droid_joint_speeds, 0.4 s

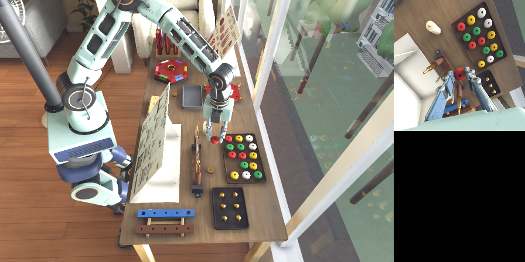R joints -9 38 -49 103 34 55 -108, 460 -229 187, 0 0 -100, 80 -60 0, 33. Torso joints 375. Base. Camera 140 -758 921, 27 60 -75, 92 -39 2

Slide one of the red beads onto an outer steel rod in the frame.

[-0.29, -0.49, -0.12, 0.44, -0.35, -0.11, -0.34, 0.86, -0.001, 0.000, 0.000, 0.000]
